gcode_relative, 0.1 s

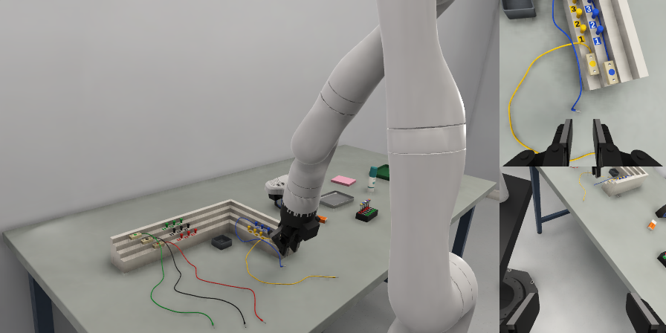R 348 -58 203, 19 65 -74, 96 3 27, 85. L 425 435 70, 39 -3 -92, 40 -89 20, 22. Camera -365 661 511, 94 -14 -30, -13 -99 7

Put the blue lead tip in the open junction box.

T2 G91 G1 X1.7 Y0.5 Z-5.0 A1.2 B0.8 C0.4 S22.0
